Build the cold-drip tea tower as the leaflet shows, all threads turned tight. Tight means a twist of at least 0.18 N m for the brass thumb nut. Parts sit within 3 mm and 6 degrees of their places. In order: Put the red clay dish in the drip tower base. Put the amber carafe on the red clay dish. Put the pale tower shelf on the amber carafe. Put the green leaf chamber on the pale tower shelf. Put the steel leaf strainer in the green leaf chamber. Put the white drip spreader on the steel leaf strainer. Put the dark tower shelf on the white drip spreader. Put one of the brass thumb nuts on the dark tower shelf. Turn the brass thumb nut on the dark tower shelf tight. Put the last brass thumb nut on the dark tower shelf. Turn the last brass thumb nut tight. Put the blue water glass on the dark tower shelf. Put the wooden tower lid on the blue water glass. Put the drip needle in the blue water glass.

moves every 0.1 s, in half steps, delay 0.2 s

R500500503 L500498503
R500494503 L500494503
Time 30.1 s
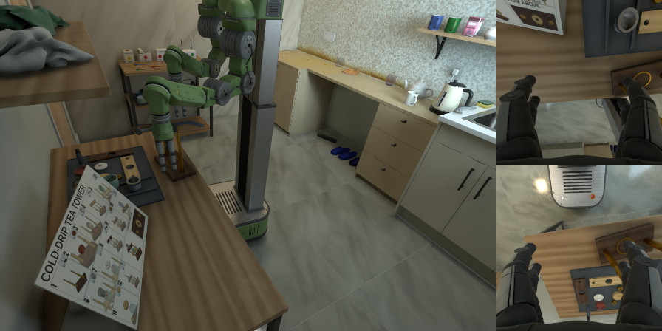C534 R420641573500600500537500407126t518426647i518574647m482574647r482426647e454606637 L432641461500600500463500593126t518574647i518426647m482426647r482574647e474597523

R502482501e500484500 L502482501e500484500
R502466501e500468500 L503466503e500468500
R502454504e500456500 L502452504e500456500
R502448504e500450500 L502446504e500452500
R500450503e500452500 L500448503e498452499
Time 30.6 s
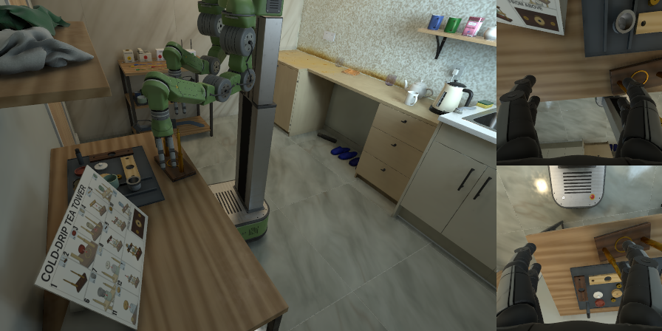C534 R420634573501600500537500407126t518426647i518574647m482574647r482426647e454599637 L432634461500600500463500593126t518574647i518426647m482426647r482574647e474591523

R500454503e500456500 L502452501e498454499
R502454501e500456500 L500454503e500456500
R502454501e500456500 L500454503e500456500
R503458503e500458500 L500456503e500456500
R502464504e500462500 L502462501e500460500
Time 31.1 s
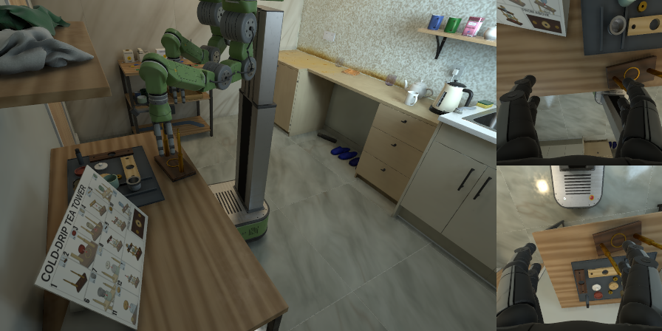C534 R420621573500600500537500407126t518426647i518574647m482574647r482426647e454586637 L432621461500600500463500593126t518574647i518426647m482426647r482574647e474578523

R502474504e500472503 L502472501e500470503
R500488503
L502496504
hold
hold
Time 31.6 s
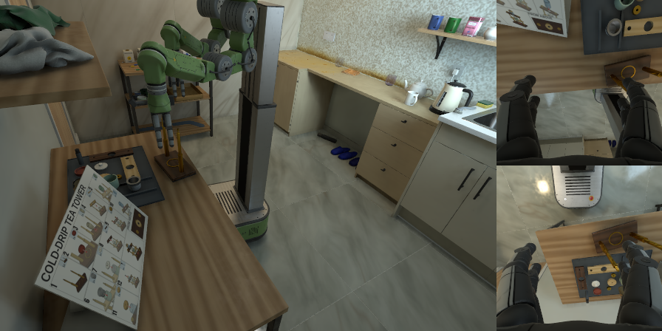C534 R420616573500600500537500407126t518426647i518574647m482574647r482426647e454581637 L432616461500600500463500593126t518574647i518426647m482426647r482574647e474572523

hold
R487506510t500503500i500497500m500497500r500503500 L520500498
R465514518t500509500i500491500m500491500r500509500 L540504492500498500500
R443524526500504500500t500512500i500488500m500488500r500512500 L565508486500494500500
R425532532499508502500t500510500i500489500m500489500r500511500 L583512480500492500500
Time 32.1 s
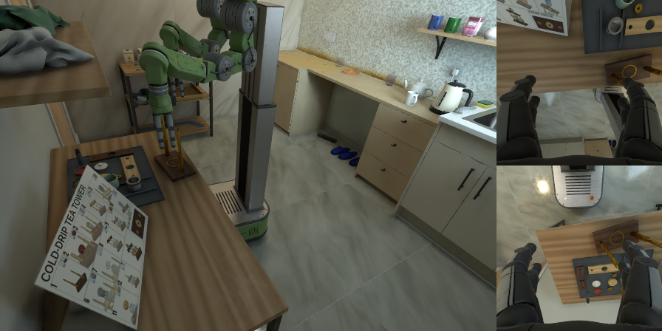C534 R417617575501600500537500407124t518430647i518570647m482570647r482430647e453582637 L436616460500600500463500593126t518574647i518426647m482426647r482574647e475573523

R414536536499510502500t500507500i500489500m500489500r500511500 L596514477500486500500
R412536539499514502500t500506500i500489500m500489500r500511500e479512491 L599514477498482499500
R412536542502516501500t500505500i500489500m500489500r500511500 L600514481498478499500
R414536546500516503500t500506500i500489500m500489500r500511500 L601514484500478500500
R416536550500516503500t500507500i500490500m500490500r500510500 L600514488500478500500
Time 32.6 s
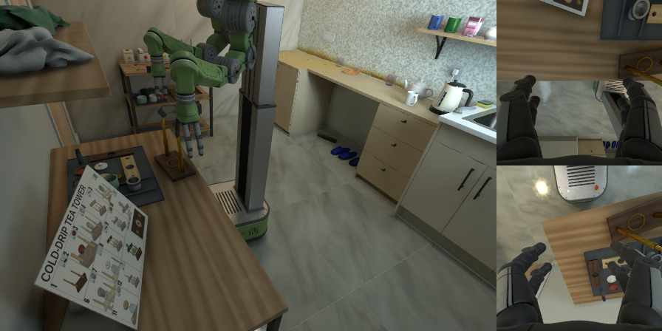C534 R394627584501600500526500404092t518444647i518552647m482552647r482448647e448586634 L460621454500600500450500587126t518574647i518426647m482426647r482574647e484576525

R419538555500516503500t500508500i500496500m500496500r500504500 L603516494500478497500
R422536561500516503500t500509500i500496500m500496500r500504500 L602518501500476497500
R427536567499516502500t500502500i500499500m500499500r500501500 L602520511498476499500
R432536574499518502500t500504500i500487499m500487499r500513499 L598520523498478499500
R439536579500518503500t500499500i500499500m500499500r500501500 L593520534501478498500
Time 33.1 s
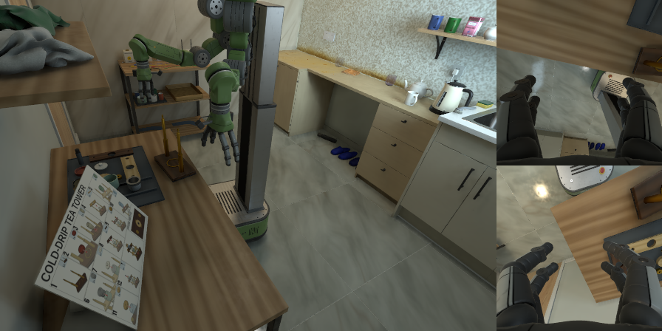C534 R373637599501600499512499401073t518454647i518543647m482543647r482457647e439591634 L488626452499600500433500574126t518574647i518426647m482426647r482574647e492578528

R445536584502516501500t500504500 L589520549501478498500
R452534587502516501500i500505500m500505500r500495500 L582522561498478499500
R457534591500516503500 L570522572498476499500
R460534594500516503500 L560520582501476498500
R464532595502516501500 L550520587501478498500
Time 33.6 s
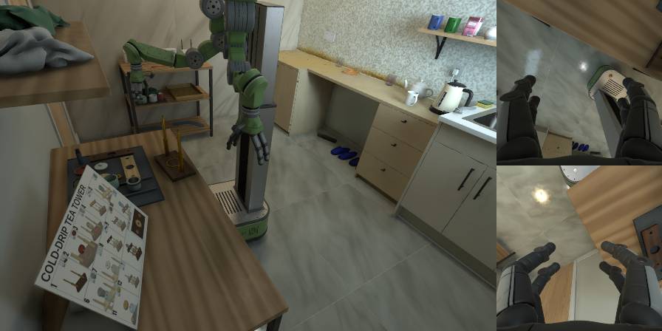C534 R358647621501600499496499400068t518457647i518542647m482542647r482458647e432595638 L510632465499600499419500558126t518574647i518426647m482426647r482574647e495582540

R469530596502516501500 L545520588501480498500
R473530597502516501500 L537518581501486498500
R476530596502518501500 L529516570501492498500
R477532598502518501500 L522512552
R479530596502516501500 L516508534502498501500
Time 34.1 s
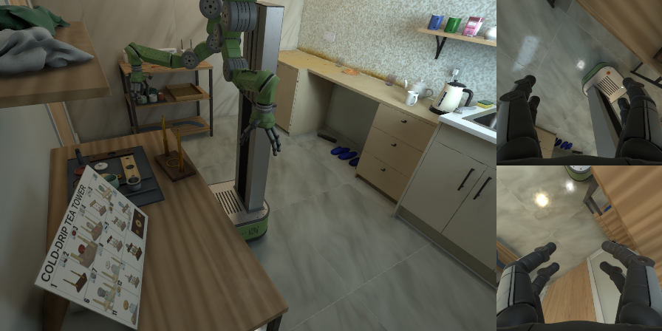C534 R349656647501600499481499402068t518458647i518542647m482542647r482458647e426596644 L521637487500600499411500545126t518574647i518426647m482426647r482574647e490583557

R479528596502514501500 L509504518
R480528595502514501500
R483524584502512501500 L501500498501500498500
R486520571
R490514554502504501500
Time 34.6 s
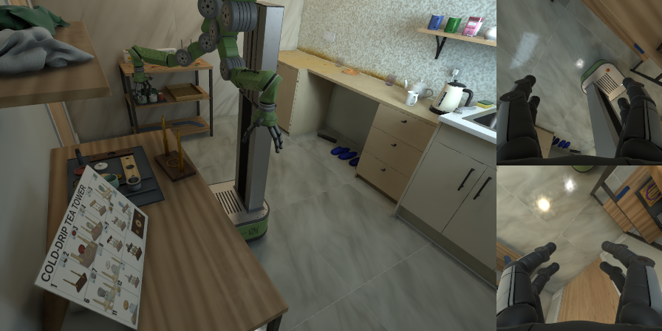C534 R343664672501600499468499405068t518458647i518542647m482542647r482458647e417595653 L523638492500600500410500544126t518574647i518426647m482426647r482574647e488583560

R495510535
R499504517
hold
hold
hold
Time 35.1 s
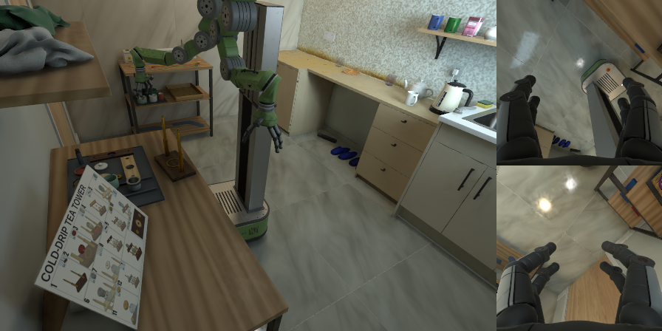C534 R341667681501600499466500406068t518458647i518542647m482542647r482458647e414594657 L523638492500600500410500544126t518574647i518426647m482426647r482574647e488583560

hold
hold
L504500501
R503496500 L506500499
hold
hold
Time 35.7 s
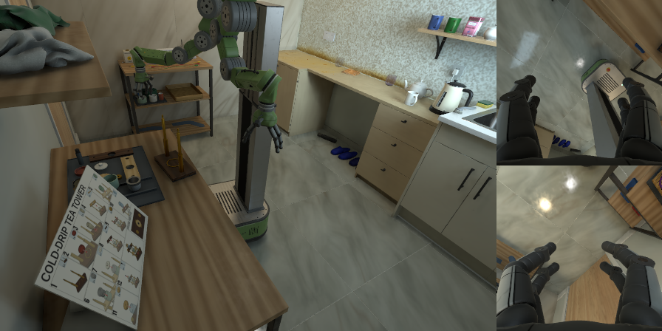C534 R341667680500600500466500406068t518458647i518542647m482542647r482458647e414594657 L523638492500600500410500544126t518574647i518426647m482426647r482574647e488583559

hold
B501500502
B503501510
B506503520
B509504531
B513505541
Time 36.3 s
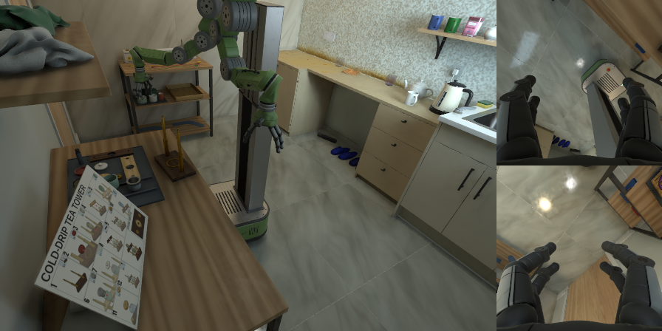C534 R340667677500600499468499405068t518458647i518542647m482542647r482458647e412594654 L525638492500600500409500542126t518574647i518426647m482426647r482574647e489583558

B516506550
B518508558
B520509565
B521510571
B523511576
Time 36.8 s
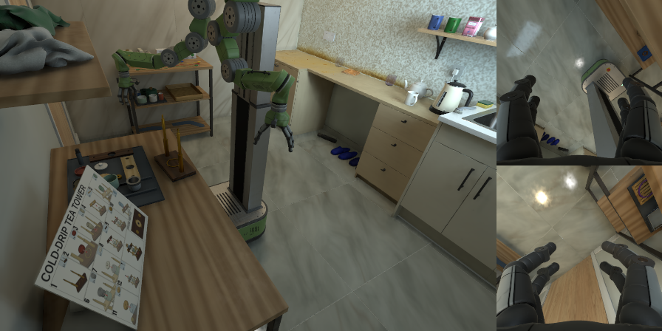C534 R323667642501600500486500401068t518458647i518542647m482542647r482458647e397594630 L538638493500600500403500526126t518574647i518426647m482426647r482574647e491583551

B523511578
B524511580
B524511579
B524511578
B523511576
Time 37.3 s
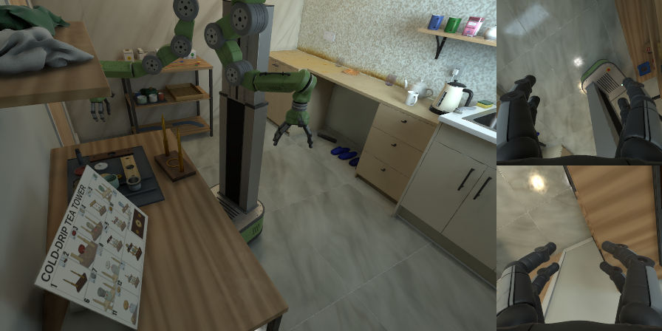C534 R311667581501600500515500401068t518458647i518542647m482542647r482458647e385594590 L560638500500600500400500497126t518574647i518426647m482426647r482574647e498583542

B521510571
B520509566
B517508558
B515507551
B512505541
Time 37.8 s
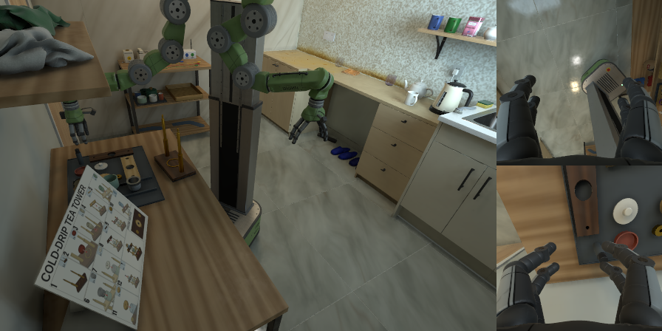C534 R315667523501600500540500408068t518458647i518542647m482542647r482458647e384594553 L577638511500600500404500471126t518574647i518426647m482426647r482574647e506583536

B510503531
B507502520
B503501510
hold
hold
